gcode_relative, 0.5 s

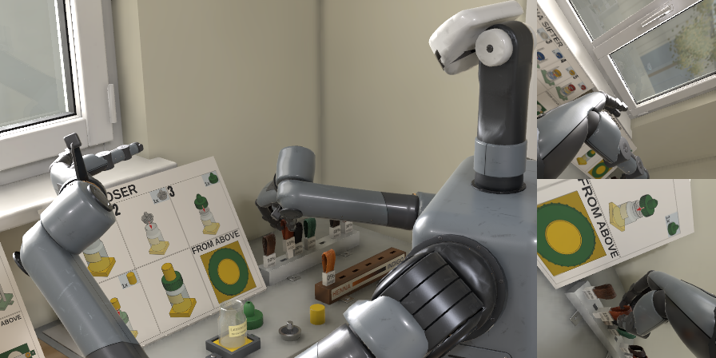R 574 -501 123, -15 -51 -85, 95 -30 1, 9, tips 17 34 123, 25 59 124, 6 59 124, -13 40 61. L 628 45 438, -4 -99 12, -97 7 25, 96, tips 17 13 122, 29 -106 124, 6 -107 125, -18 -107 121. Camera -139 1105 839, 40 -86 -33, -91 -41 -3

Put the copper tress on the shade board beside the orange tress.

T1 G91 G1 X-94.9 Y20.9 Z4.1 A0.1 B0.0 C0.1 S0.0
T1 M100 (thumb) 0.0 -0.5 0.9
T1 M100 (ring) -0.1 1.0 -2.4
T2 G91 G1 X0.0 Y-0.1 Z0.0
